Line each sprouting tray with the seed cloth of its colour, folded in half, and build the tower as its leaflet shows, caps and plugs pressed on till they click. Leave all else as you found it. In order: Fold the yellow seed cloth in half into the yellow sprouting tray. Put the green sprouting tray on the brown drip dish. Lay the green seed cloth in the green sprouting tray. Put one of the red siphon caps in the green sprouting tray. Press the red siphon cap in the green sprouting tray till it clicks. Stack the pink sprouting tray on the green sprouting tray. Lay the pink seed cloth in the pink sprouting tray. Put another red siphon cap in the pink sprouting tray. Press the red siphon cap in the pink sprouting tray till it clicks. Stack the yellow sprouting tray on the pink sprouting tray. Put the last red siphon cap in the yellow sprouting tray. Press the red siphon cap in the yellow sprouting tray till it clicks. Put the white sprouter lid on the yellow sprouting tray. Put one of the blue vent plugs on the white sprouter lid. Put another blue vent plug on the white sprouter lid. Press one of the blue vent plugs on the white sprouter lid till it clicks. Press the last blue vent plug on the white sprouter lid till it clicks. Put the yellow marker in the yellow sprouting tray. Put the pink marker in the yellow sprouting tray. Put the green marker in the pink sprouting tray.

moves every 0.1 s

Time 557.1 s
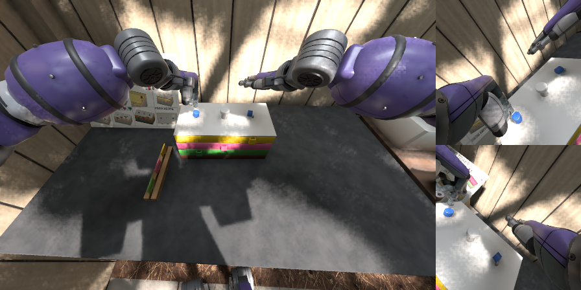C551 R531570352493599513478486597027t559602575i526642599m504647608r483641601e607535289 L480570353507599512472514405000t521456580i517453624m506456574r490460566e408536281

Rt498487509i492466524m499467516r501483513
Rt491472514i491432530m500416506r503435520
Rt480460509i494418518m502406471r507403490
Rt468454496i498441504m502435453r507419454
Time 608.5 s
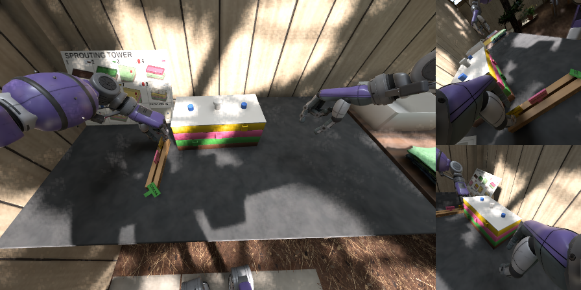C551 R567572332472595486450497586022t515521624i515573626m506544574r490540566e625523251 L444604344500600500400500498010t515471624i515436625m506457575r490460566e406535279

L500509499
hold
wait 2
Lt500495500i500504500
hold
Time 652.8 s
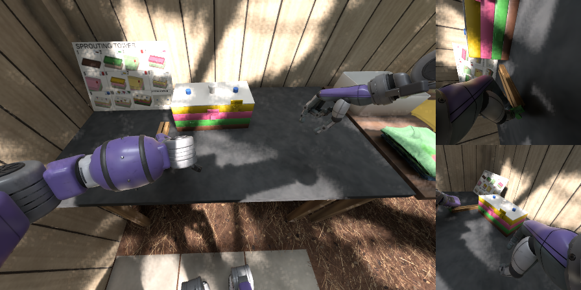C551 R567572332472595486450497586022t515521624i515573626m506544574r490540566e625523251 L442608327427568490509495400000t515462625i516447626m507456564r490458557e413560275

L501490499501500498500
L502485499503501496500
L503483499504501496500
L503484500504501495500
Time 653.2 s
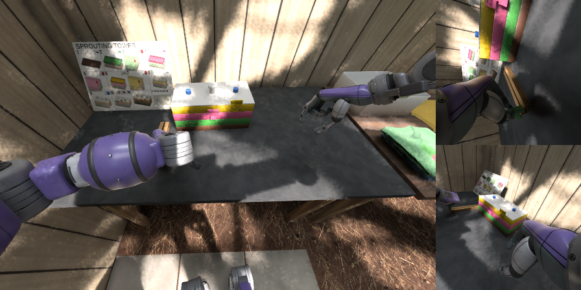C551 R568572332472595486450497586022t515521624i515573626m506544574r490540566e625523251 L443602327431572494508499400000t515462625i516447626m507456564r490458557e410559274

L506486503505501493500
L510488506507502491500
L511489508508502490500
L511490508508502489500
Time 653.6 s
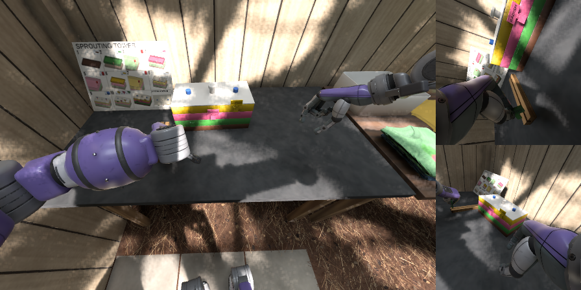C551 R567572332472595486450497586022t515521624i515573626m506544574r490540566e625523251 L447598329440580502506507400000t515462625i516447626m507456564r490458557e408558273

L511490508508502489500e495497498
L511490508508502490500
L511489508508502490500
L511490508508502489500
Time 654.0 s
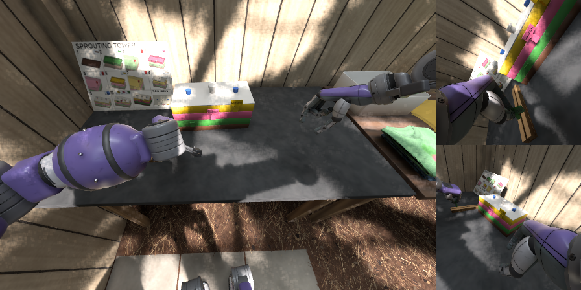C551 R567572332472595486450497586022t515521624i515573626m506544574r490540566e625523251 L453593334455588516505520402000t515462625i516447626m507456564r490458557e407557272

L512492511509502488500
L513494514510503488500
L514495516510503488500
L514496516509502488500
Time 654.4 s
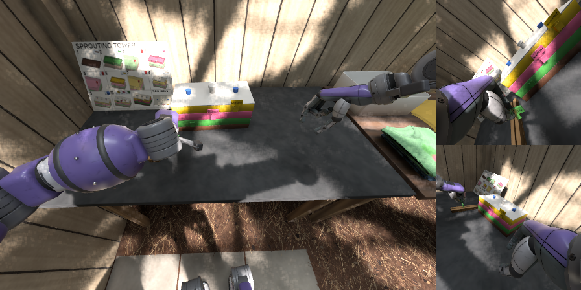C551 R568572332472595486450497586022t515521624i515573626m506544574r490540566e625523251 L460590341472591529506532406000t515462625i516447626m507456564r490458557e406559270

L514496516509502488500
L514496517510503488500e500504497
L514496517510503488500
L513497516510502488500
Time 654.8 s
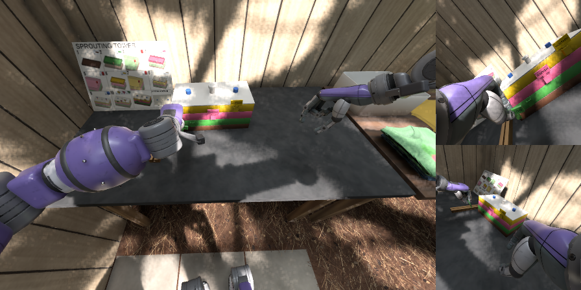C551 R568572332472595486450497586022t515521624i515573626m506544574r490540566e625523251 L466589348488590541509543410000t515462625i516447626m507456564r490458557e407561269

L510500517508502490500
L506503519506502492500
L505505520506502493500
L505504518505501493500
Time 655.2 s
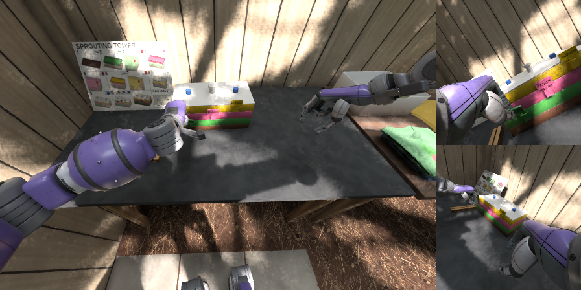C551 R568572332472595486450497586022t515521624i515573626m506544574r490540566e625523251 L469589356500586551513550414000t515462625i516447626m507456564r490458557e409565269

L504503513503501496500
L502503508
L501504506501500500500e503499503
L501503505
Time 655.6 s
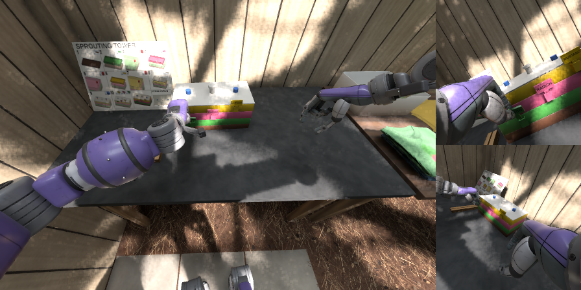C551 R567572332472595486450497586022t515521624i515573626m506544574r490540566e625523251 L471591361504585553514552416000t515462625i516447626m507456564r490458557e410566270

L501501503
hold
hold
hold
L499501501500499499500
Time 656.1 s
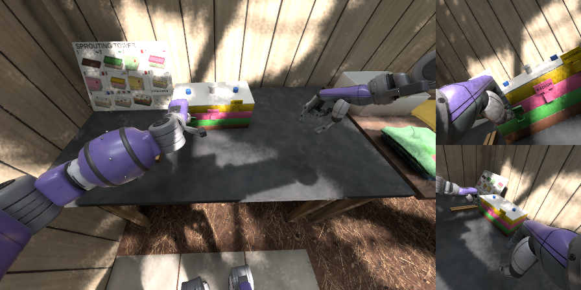C551 R568572332472595486450497586022t515521624i515573626m506544574r490540566e625523251 L471591361504584553514552416000t515462625i516447626m507456564r490458557e411566270

L499502502500497498500
L500502503500496497500
L500502503501496496500
L499502502501497497500
